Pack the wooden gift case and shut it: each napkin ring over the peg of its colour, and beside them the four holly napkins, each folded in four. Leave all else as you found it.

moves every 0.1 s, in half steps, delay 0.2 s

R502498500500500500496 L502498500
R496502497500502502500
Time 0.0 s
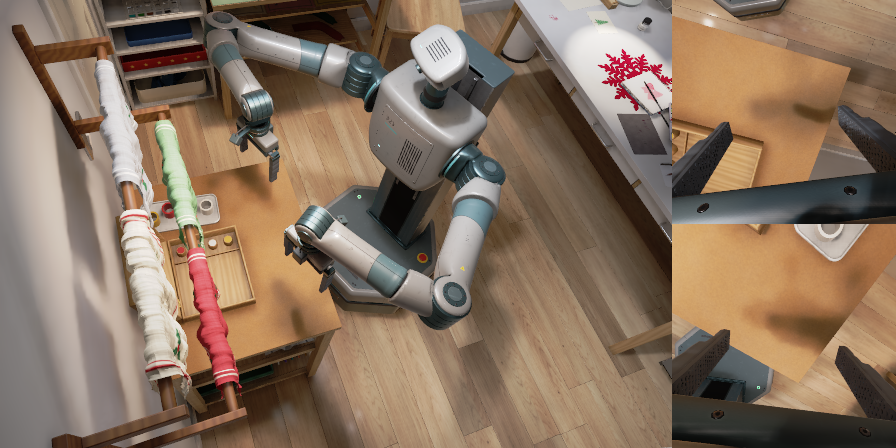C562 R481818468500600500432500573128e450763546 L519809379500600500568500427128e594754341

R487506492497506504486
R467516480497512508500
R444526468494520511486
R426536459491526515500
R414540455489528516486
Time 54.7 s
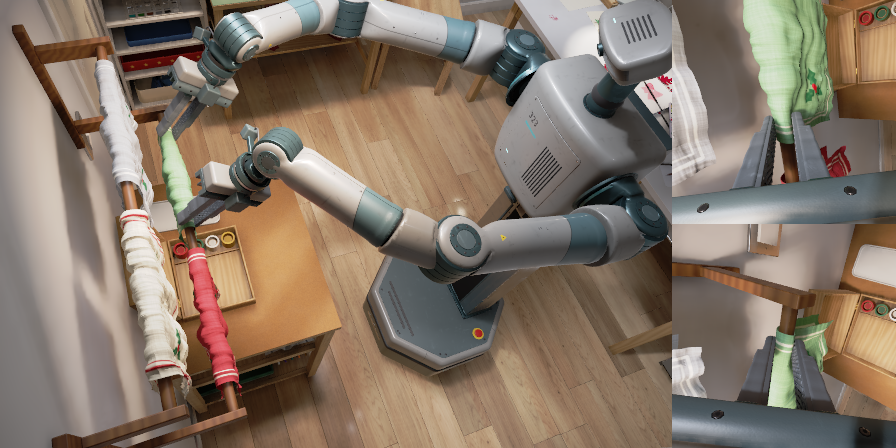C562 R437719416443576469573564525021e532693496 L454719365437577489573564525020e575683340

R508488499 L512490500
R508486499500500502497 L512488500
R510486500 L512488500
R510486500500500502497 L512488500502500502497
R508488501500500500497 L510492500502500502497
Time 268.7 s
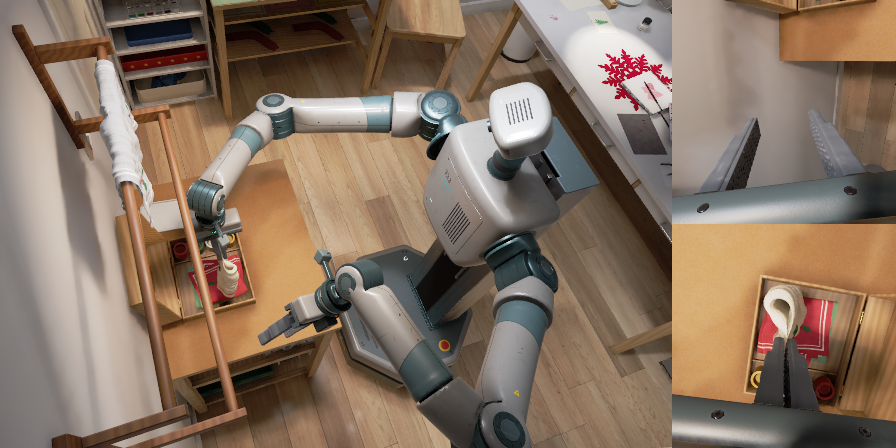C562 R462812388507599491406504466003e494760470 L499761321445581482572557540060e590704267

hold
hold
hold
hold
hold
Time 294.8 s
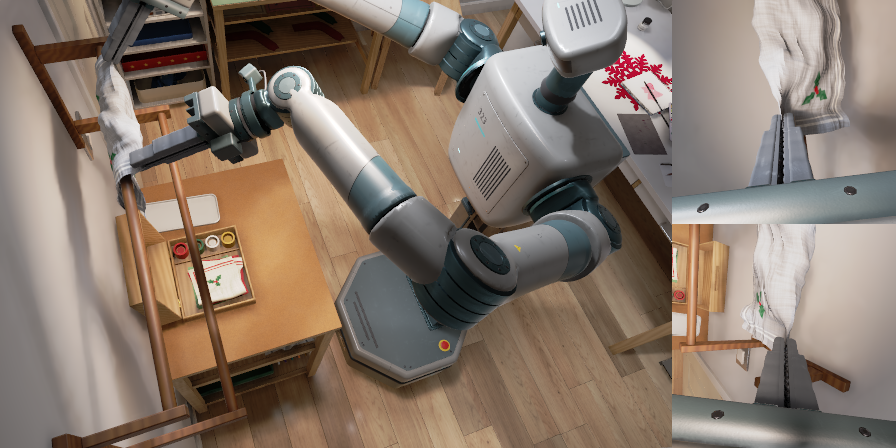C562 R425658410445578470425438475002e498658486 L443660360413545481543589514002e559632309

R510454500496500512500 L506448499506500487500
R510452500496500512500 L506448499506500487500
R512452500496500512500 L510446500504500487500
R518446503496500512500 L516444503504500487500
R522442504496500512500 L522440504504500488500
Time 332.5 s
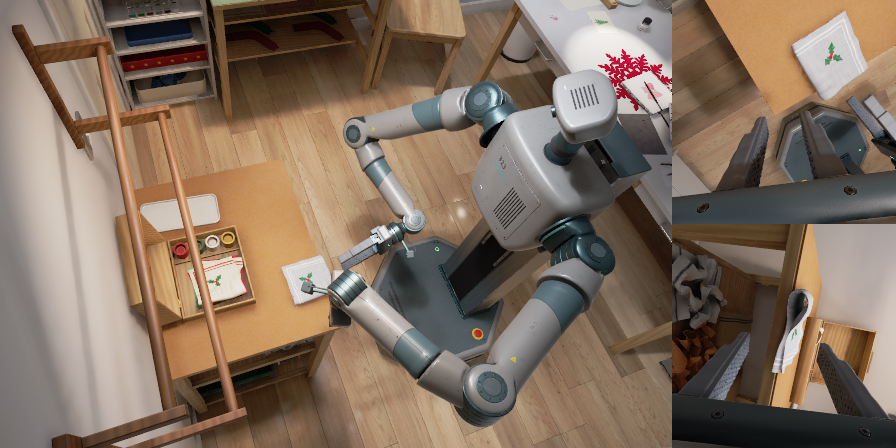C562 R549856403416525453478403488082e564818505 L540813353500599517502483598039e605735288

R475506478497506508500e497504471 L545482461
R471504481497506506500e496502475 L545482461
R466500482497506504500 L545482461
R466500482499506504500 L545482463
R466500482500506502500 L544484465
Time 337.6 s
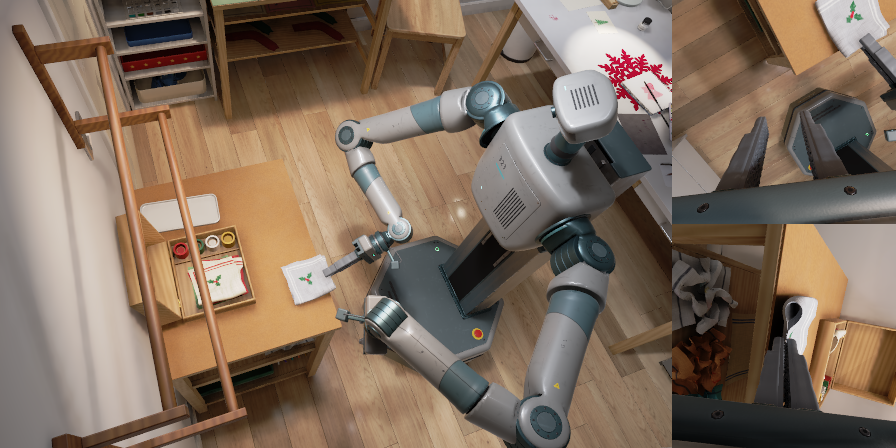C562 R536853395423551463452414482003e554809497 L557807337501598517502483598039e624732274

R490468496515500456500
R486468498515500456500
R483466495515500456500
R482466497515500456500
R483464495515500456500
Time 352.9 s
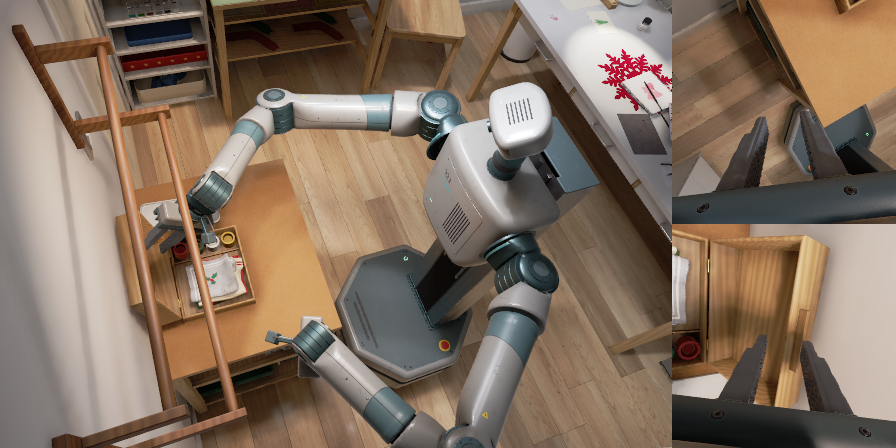C562 R419793382440577480427437476041e494758472 L520807324501598517502483598039e587732261

hold
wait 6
R504498503
hold
hold
R502498502
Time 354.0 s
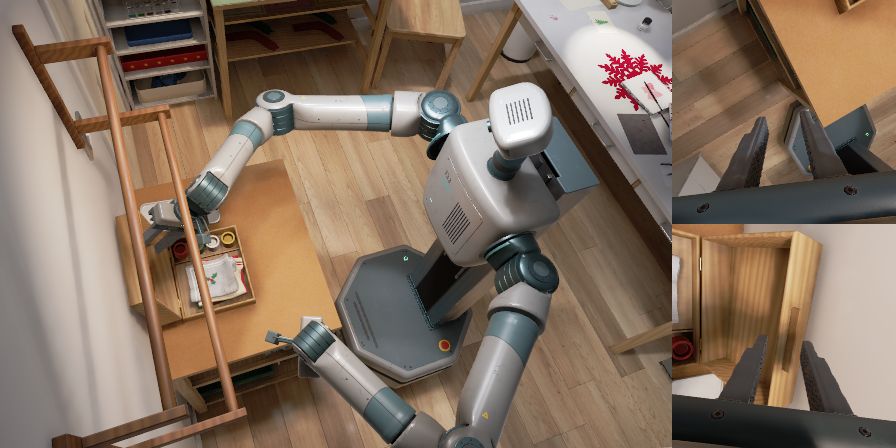C562 R418793382439577480427436476041e494758471 L520807324501598517502483598039e587732261

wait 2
R500500500
R496504499
R492512499
R486518498
R484524497
R483524495
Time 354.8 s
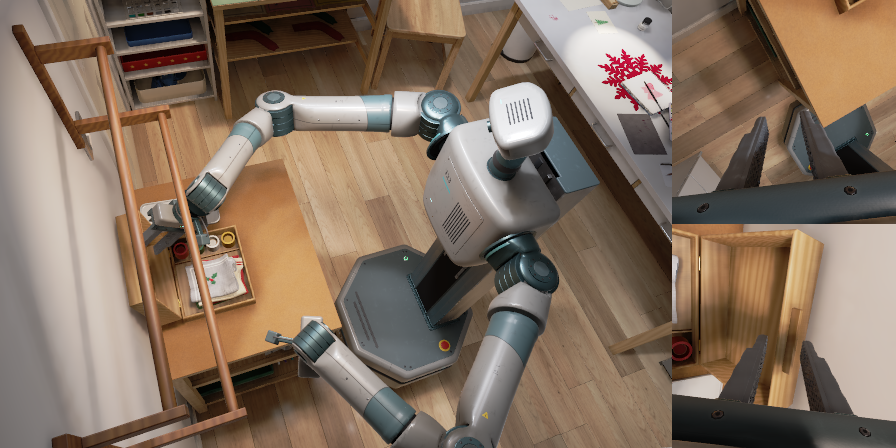C562 R416795382439577480427436476041e494759470 L520807324501598517502483598039e587732261

R487522496
R492518497
R502510500500500500500
R513504506500500498497e500498502
R523498510501500494500
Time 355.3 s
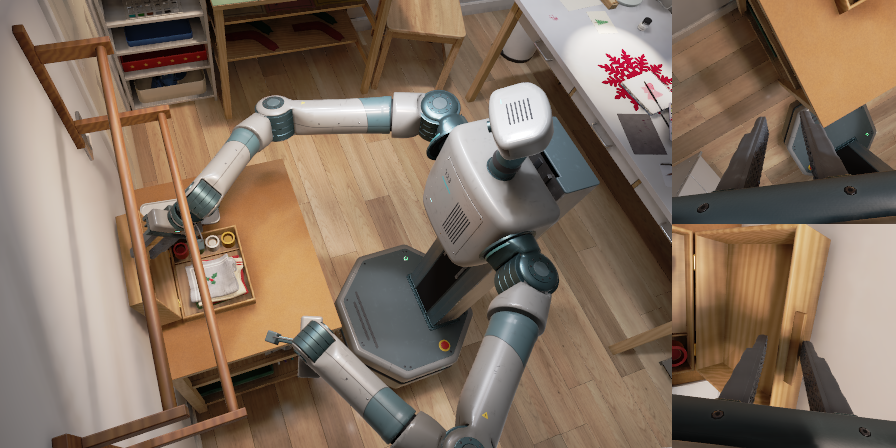C562 R413799381439577480427436476041e494761468 L520807324501598517502483598039e587732261

R529496511501500492500
R533494511504500490500
R535490512504500488497
R537488512504500488500
R536488514504500488500
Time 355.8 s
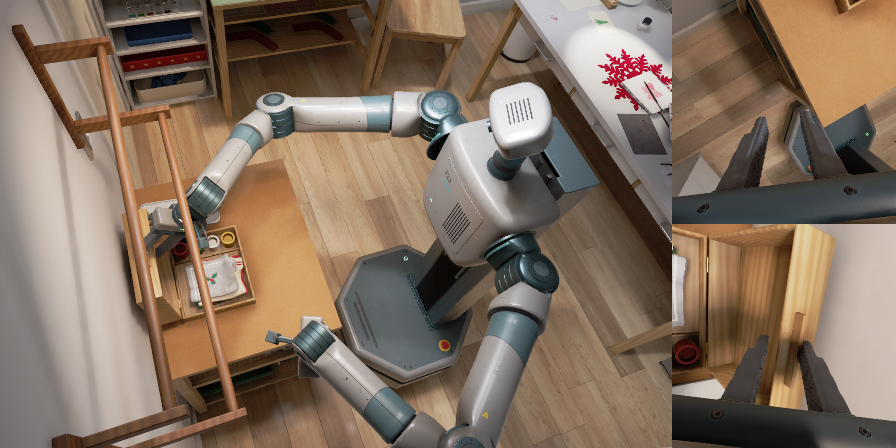C562 R419799383444581482423441475035e494760471 L520807324501598517502483598039e587732261

R538490514504500488500
R540492515504500487496
R540492515504500487500
R540492513504500487500
R540494515504500487500
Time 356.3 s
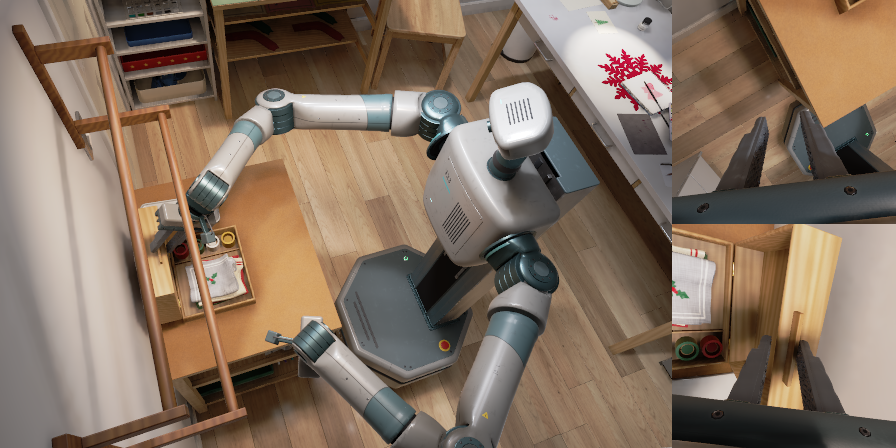C562 R426797385450585484419448473031e494758472 L520807324501598517502483598039e587732261

R540494513504500487495
R538496512504500487500
R537496512504500488496
R535498512504500488500
R529498511504500490496
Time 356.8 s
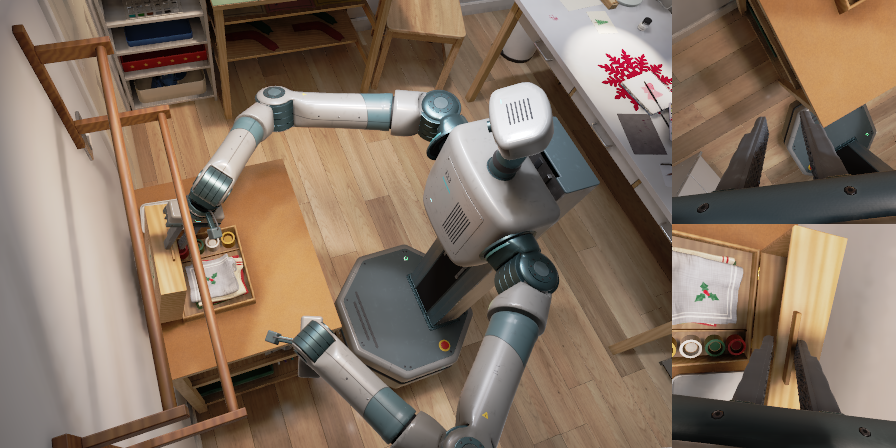C562 R435796388459590487414457472022e494756473 L520807324501598517502483598039e587732261

R523500510
R515500507501500496496
hold
hold
hold
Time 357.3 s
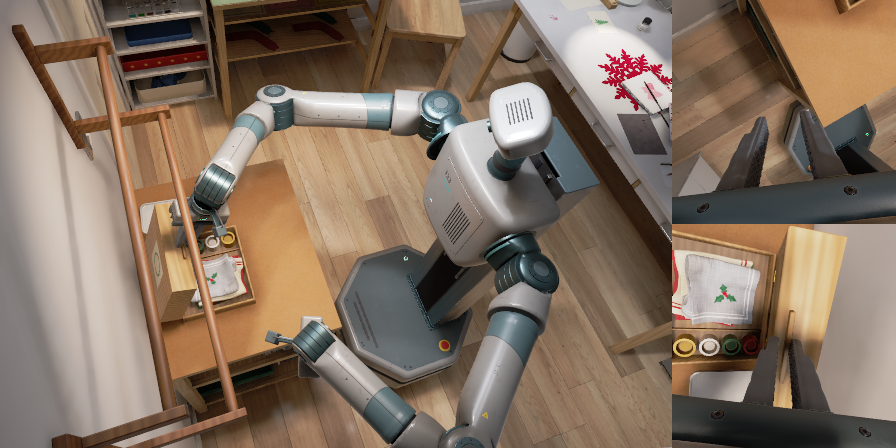C562 R438797389463592488413461471015e494756474 L520807324501598517502483598039e587732261

R502498502500500500496
hold
R502498502500500500497
hold
R502496502500500500497
hold
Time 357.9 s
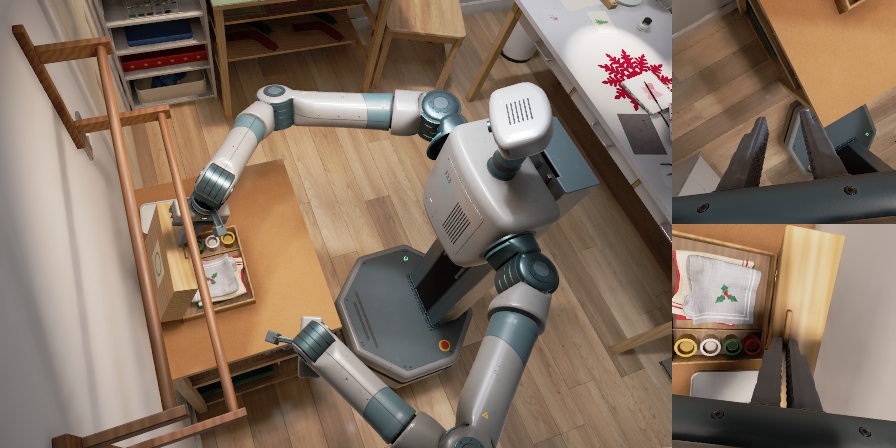C562 R438797389463592488413461471006e494756474 L520807324501598517502483598039e587732261

hold
hold
R506498503499500504500
R512500504
R521504508497500508500
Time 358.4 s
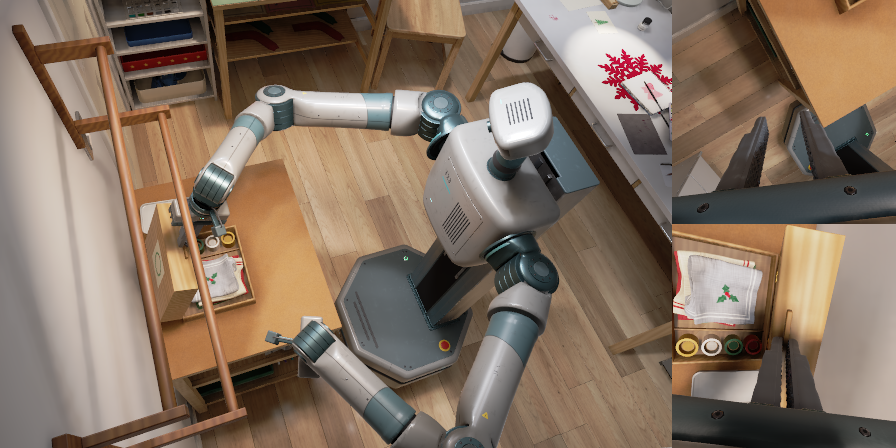C562 R438797389464592488412462471006e494756474 L520807324501598517502483598039e587732261

R529506511496500512505
R537510512495500515500
R542514515495500515500
R546516516493500517500e509522542
R546518516493500517500
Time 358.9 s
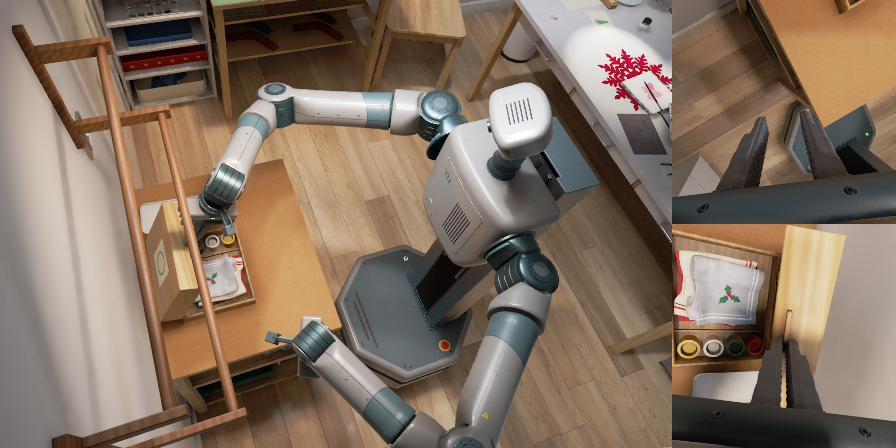C562 R443798391457589486415455472006e495760480 L520807324501598517502483598039e587732261

R546522516493500519500
R544522513493500519500
R544526513495500519500
R542528513493500517500
R540530513493500519500
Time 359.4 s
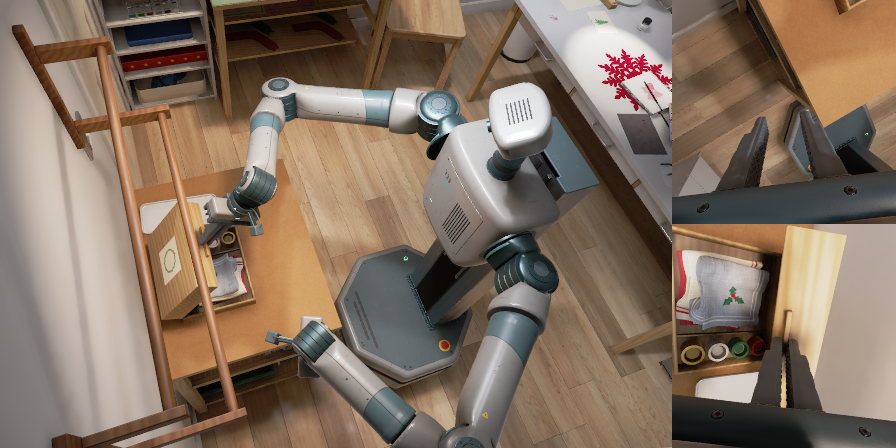C562 R452803394445581482423442475006e498766489 L520806324501598517502483598039e587732261

R540530513493500519500
R538532512493500519500
R537534512493500519500
R535536512493500519500
R535538512493500519500
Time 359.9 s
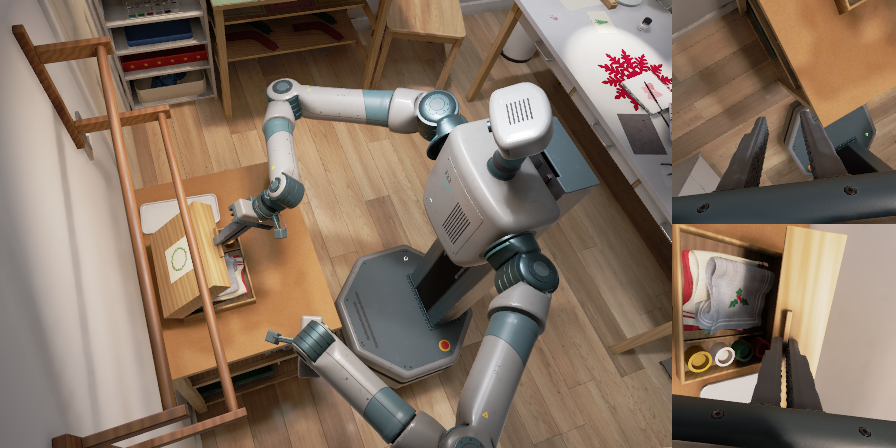C562 R460809396433571478433430478006e501774495 L520806324501598517502483598039e587732261

R533538511495500517500
R531540511495500517500
R529540509495500517500
R527542509495500517505
R525540508495498517500
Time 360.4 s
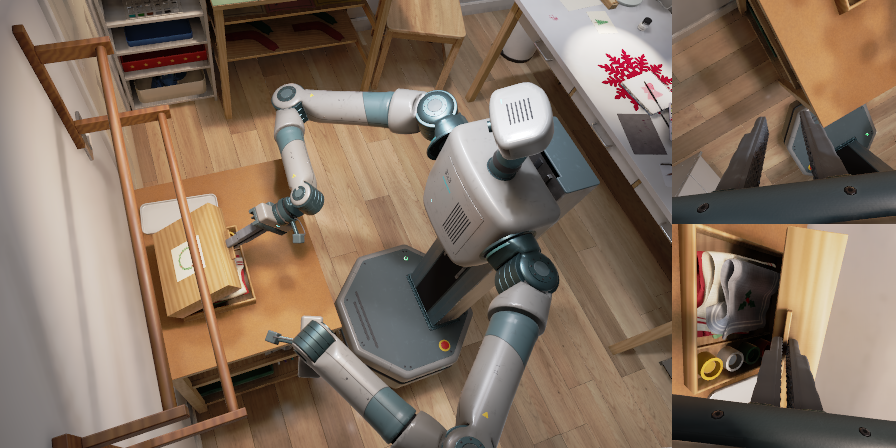C562 R467817398423559475443420482007e506784499 L520806324501598517502483598039e587732261

R523540508495498515500
R521540508495498515500
R519540507496500513500
R517538507496500513500
R515536505496500512505
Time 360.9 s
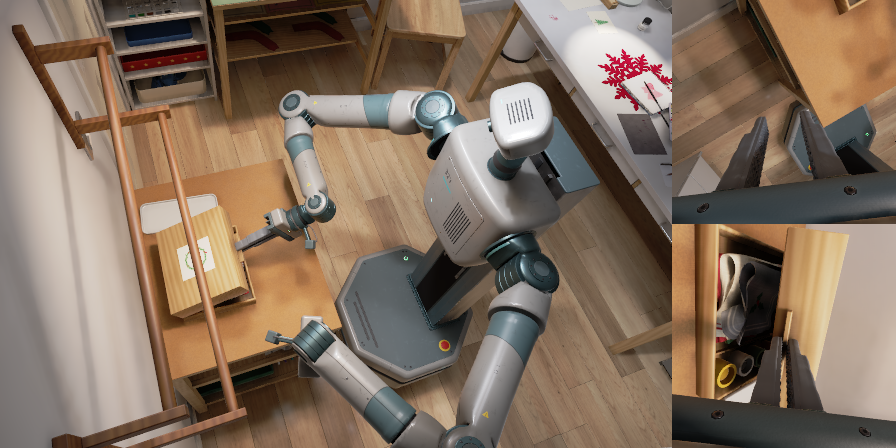C562 R472825400417548473454412485007e512793502 L520806324501598517502483598039e587732261

R513534504496500512500e516524503
R512532504496500510500
R510530504496500510500
R510528504499500508500
R508526503499500508500
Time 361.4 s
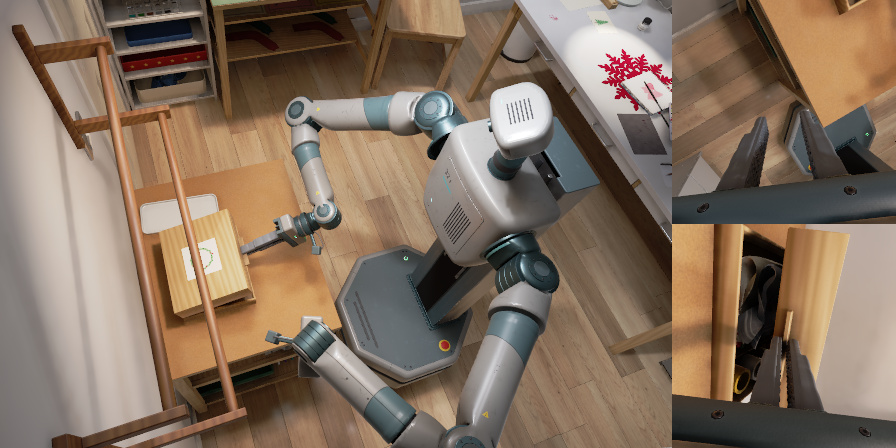C562 R475833401413539471463408488007e516799503 L520807324501598517502483598039e587732261

R508524503499500508505
R508524503499500506500
R506520503499500506500
R506518503499500506500
R506518503
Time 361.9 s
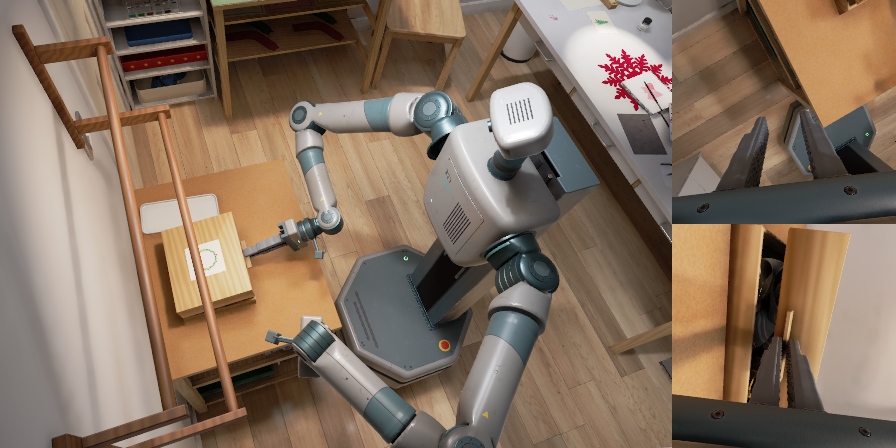C562 R476839401410533470468406490008e519804503 L520807324501598517502483598039e587732261

R506516503499500504500
R506516503499500504500
R504514503
R504512503500500502500
R504510503500500502505
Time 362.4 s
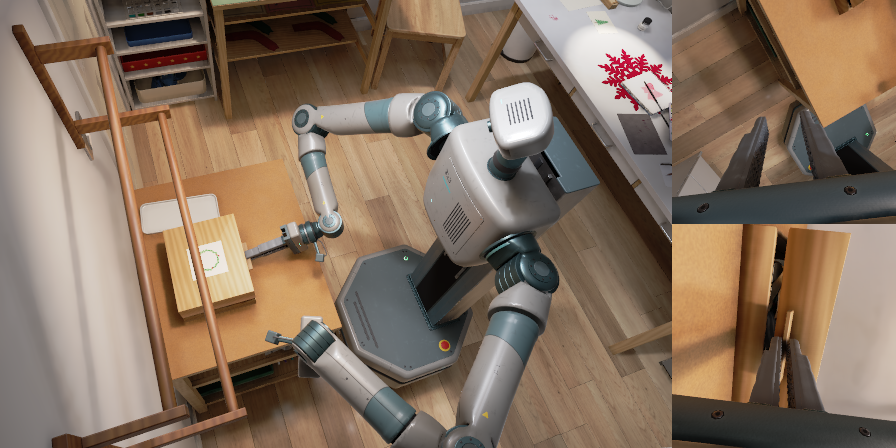C562 R477843401409529470472404491008e522806503 L520807324501598517502483598039e587732261

R504508503500500502500
R504506503
hold
hold
hold
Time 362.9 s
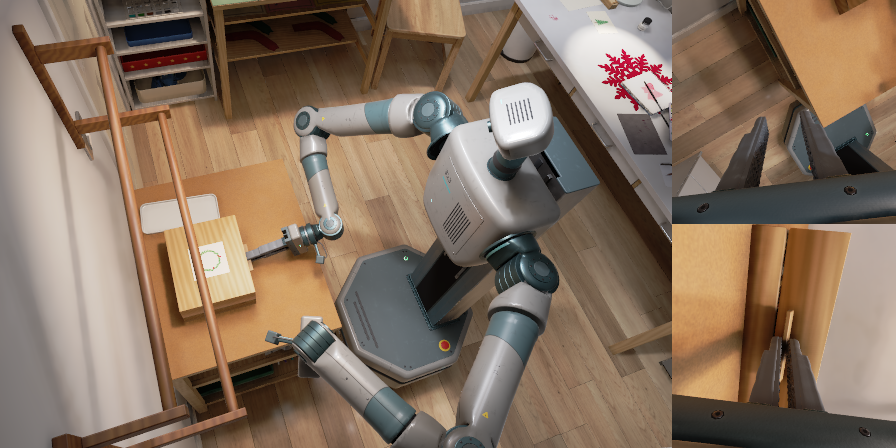C562 R477845402409528470474404491008e523808503 L520807324501598517502483598039e587732261

R502500502
hold
R504502503
hold
R504504503
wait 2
R504502503500500498516
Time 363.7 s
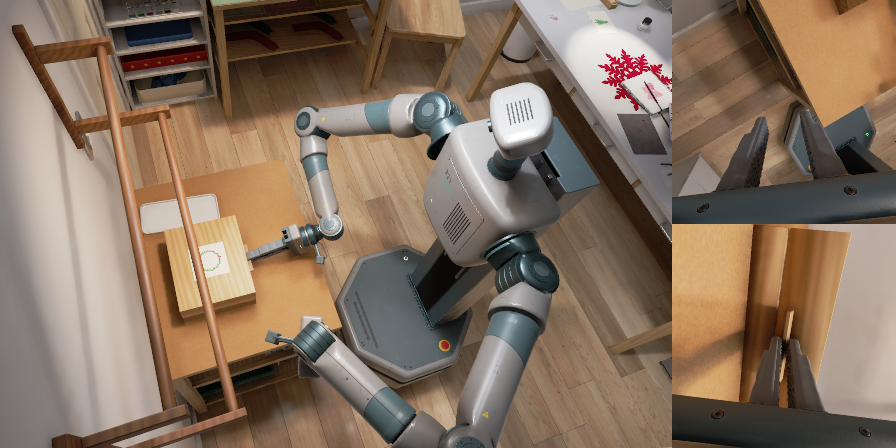C562 R477845402409527470474404492008e523808503 L520806324501598517502483598039e587732261

R504498503500500498524
hold
R502492500
R506494501
R510496504500500500506
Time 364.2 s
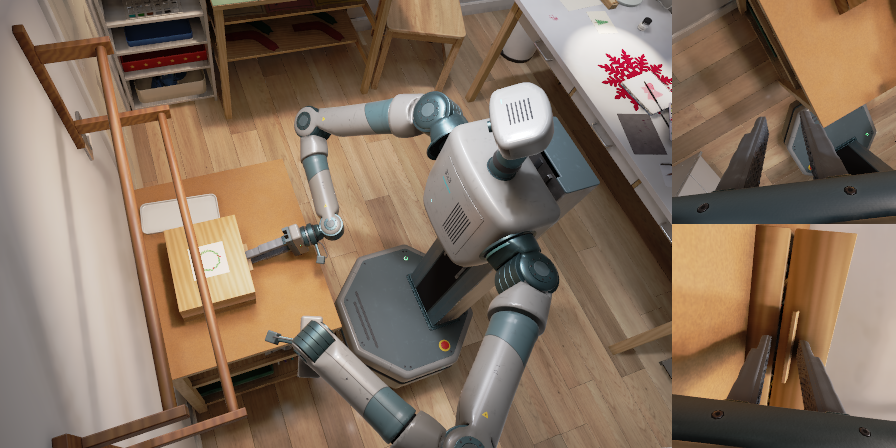C562 R477845402409528470474404491032e523808504 L520807324501598517502483598039e587732261

R519494505500500498500e498496500
R529492509503500496506
R535488512503500492500
R538488512504500487507
R538482512507500481500
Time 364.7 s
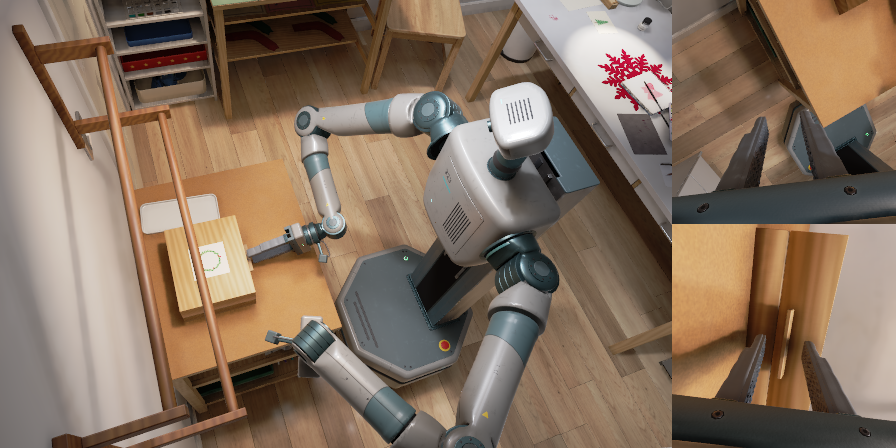C562 R481844403409530470472405490044e523807504 L520806324501598517502483598039e587732261

R539478510508500475508
R537474510511498469500
R537472510511498467508
R535470510512498465500e469462493
R535472510512500465507e466462486
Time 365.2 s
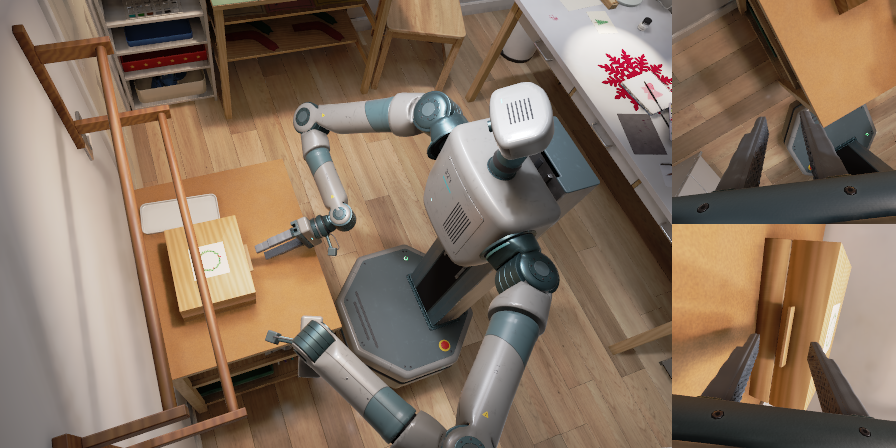C562 R489839405417548472455412485067e520804505 L520807324501598517502483598039e587732261

R533472510512500465500
R533472508512500465507
R533472508512500465500
R533472508512500465507
R531472509512500465500
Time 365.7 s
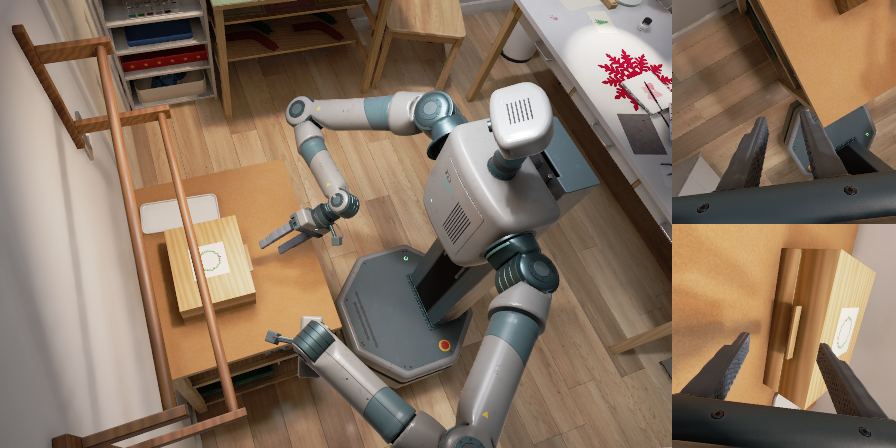C562 R495835407430567476436426478081e514796502 L520807324501598517502483598039e587732261

R529474507511500467500
R525476506511500473500
R519484505507500481500
R512490504
R506496503501500494503
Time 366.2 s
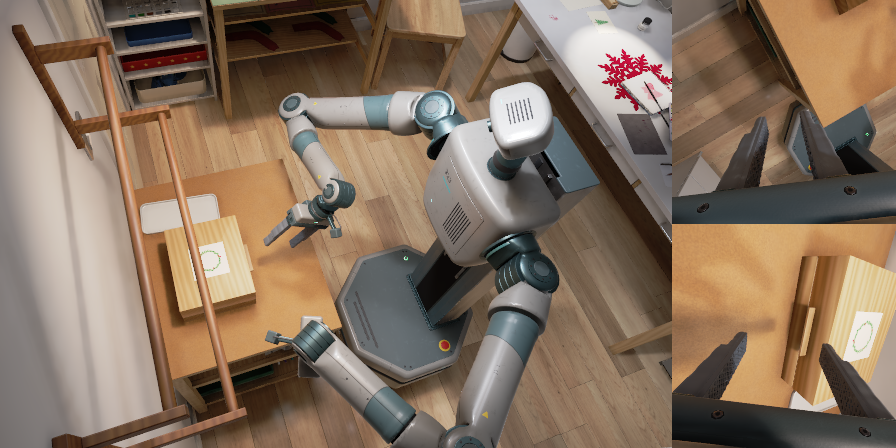C562 R501829408447583482422444473088e509790498 L520807324501598517502483598039e587732261

R504496501500500498500
hold
R502498500
hold
hold
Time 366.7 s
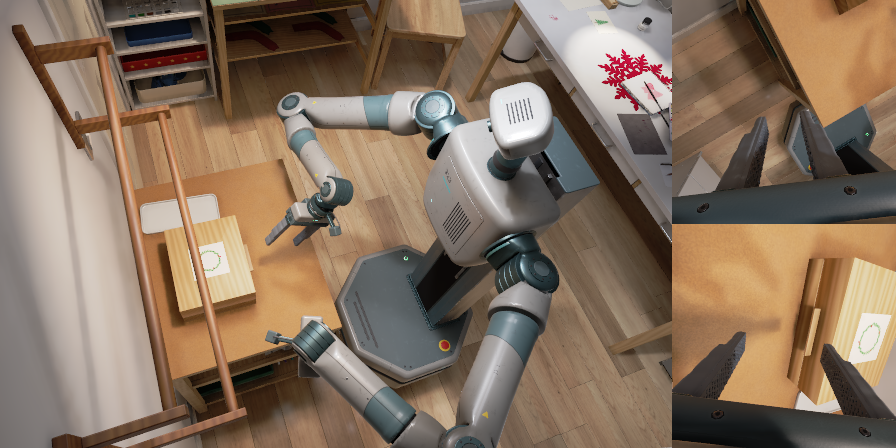C562 R502829408450585483420447472091e509790498 L520806324501598517502483598039e587732261

hold
hold
hold
hold
hold
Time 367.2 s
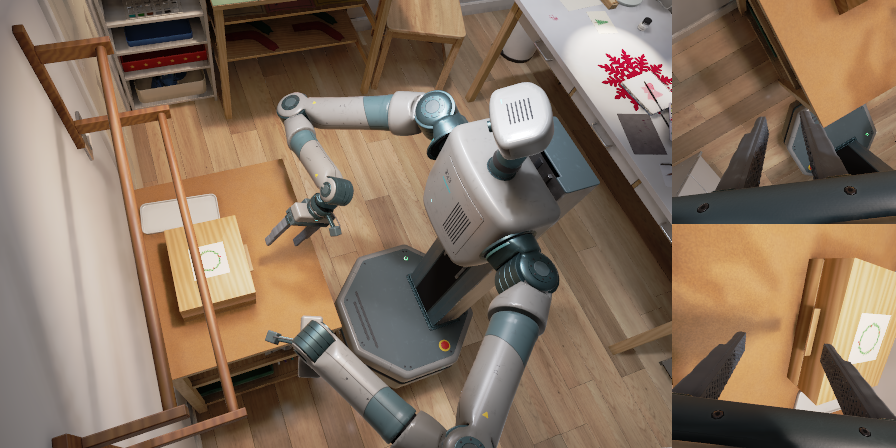C562 R502829408450585483420447472091e509790498 L520807324501598517502483598039e587732261

hold
hold
hold
hold
hold
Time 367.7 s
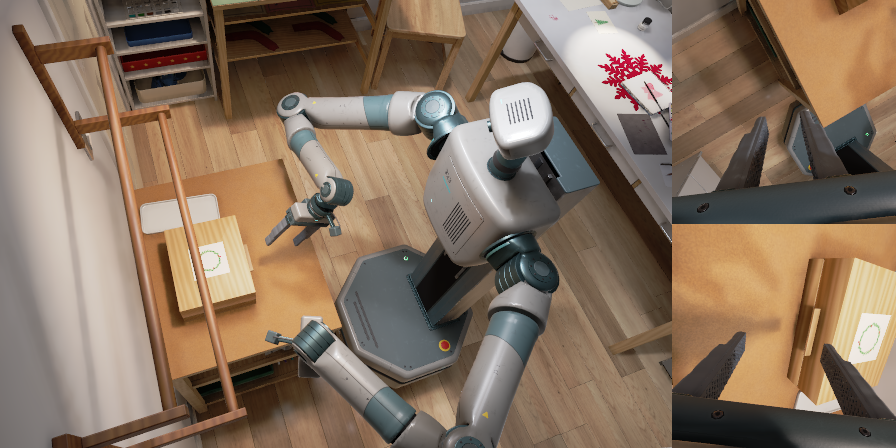C562 R502829408450585483420447472091e509790498 L520807324501598517502483598039e587732261

done
